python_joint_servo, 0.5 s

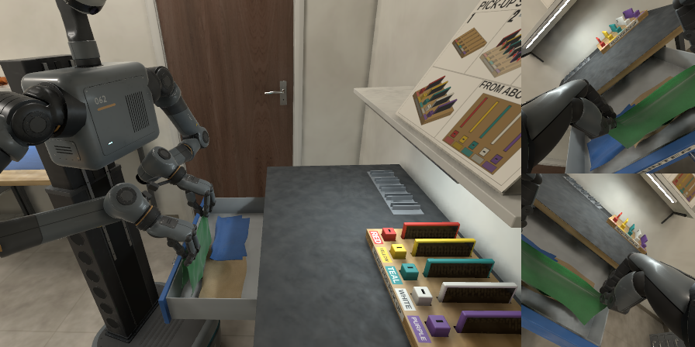R joints -11 61 -52 140 -15 -56 63, 357 -136 852, 11 3 -99, 95 28 11, 0, tips 16 34 123, 23 47 124, 6 47 124, -13 47 121. L joints 6 35 -82 131 -33 -103 95, 301 53 851, 11 3 -99, -95 -28 -11, 0, tips 17 -36 123, 24 -50 125, 6 -47 124, -13 -47 121. Torso joints 689. Base. Camera 753 -622 1379, -31 84 -45, 94 33 -5
right.servo_j([-0.194, 1.071, -0.900, 2.446, -0.254, -0.974, 1.092])
right.gripper.move(0.000)
right.move_thumb(0.016, 0.034, 0.123)
right.move_index(0.023, 0.047, 0.124)
right.move_middle(0.006, 0.047, 0.124)
right.move_ring(-0.013, 0.047, 0.121)
left.servo_j([0.099, 0.620, -1.429, 2.289, -0.583, -1.803, 1.651])
left.gripper.move(0.000)
left.move_thumb(0.017, -0.036, 0.123)
left.move_index(0.024, -0.050, 0.125)
left.move_middle(0.006, -0.047, 0.124)
left.move_ring(-0.013, -0.047, 0.121)
torso.move(0.689)
base.move(0.000, 0.000, 0.000)

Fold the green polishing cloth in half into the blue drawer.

right.servo_j([-0.145, 1.000, -0.925, 2.324, -0.294, -0.910, 1.111])
right.move_thumb(0.021, 0.065, 0.109)
right.move_index(0.022, 0.028, 0.114)
right.move_middle(0.006, 0.037, 0.118)
left.servo_j([0.112, 0.650, -1.397, 2.213, -0.569, -1.704, 1.685])
left.move_thumb(0.021, -0.067, 0.109)
left.move_index(0.022, -0.029, 0.115)
left.move_middle(0.006, -0.038, 0.119)
